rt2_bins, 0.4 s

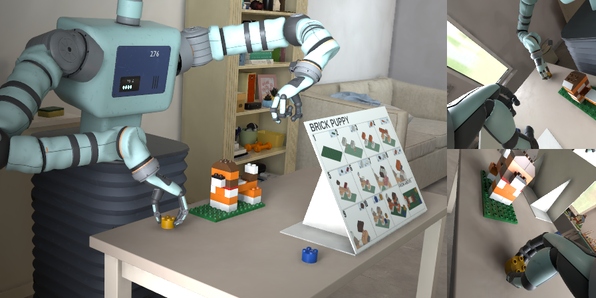R 347 -129 19, 0 -1 -100, 80 60 0, 24, tips 13 19 104, 18 57 105, 4 56 105. L 498 101 241, 0 0 -100, 9 100 0, 28, tips 13 -12 91, 13 -67 92, 5 -37 62. Base. Camera 1218 -1028 467, -61 76 -22, 77 63 5

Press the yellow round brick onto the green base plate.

0 137 154 147 128 128 118 225 128 128 128 128 128 128 128 127 128 128 128 128 128 128 128 167 128 128 128 128 128 128 128 128 128 128 128 128
